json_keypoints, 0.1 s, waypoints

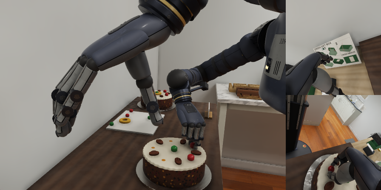R 321 -28 94, 0 0 -100, -50 87 0, 6, tips 15 32 125, 15 62 126, 7 44 67, -10 41 60, -21 41 54. L 457 405 330, 0 0 -100, -95 -31 0, 96, tips 15 12 123, 21 -106 124, 4 -106 125, -13 -107 122, -28 -104 102. Base. Camera 371 680 440, 16 -95 -26, -98 -17 1
{"right": {"points": [321.0, -27.3, 214.1, 327.8, -38.8, 94.1, 314.8, -16.3, 94.0], "thumb": [14.9, 32.1, 124.7], "index": [15.2, 61.8, 125.9], "middle": [6.5, 44.2, 66.7], "ring": [-9.6, 41.2, 59.5], "little": [-21.1, 40.5, 54.1]}, "left": {"points": [457.0, 405.1, 450.2, 402.2, 387.1, 330.1, 512.6, 422.9, 330.4], "thumb": [15.1, 12.0, 123.1], "index": [21.1, -105.7, 124.2], "middle": [4.0, -106.2, 125.3], "ring": [-12.5, -106.9, 121.5], "little": [-28.1, -104.4, 102.2]}, "base": [0.0, 0.0, 0.000]}

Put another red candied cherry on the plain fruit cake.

{"right": {"points": [321.1, -27.1, 213.9, 326.5, -36.0, 93.9, 316.5, -18.6, 93.8], "thumb": [14.9, 36.1, 123.7], "index": [16.2, 57.8, 124.9], "middle": [6.4, 44.1, 66.5], "ring": [-9.7, 41.4, 59.4], "little": [-20.8, 40.5, 54.0]}, "left": {"points": [458.0, 404.5, 450.4, 402.8, 386.8, 330.4, 513.3, 422.2, 330.4]}}
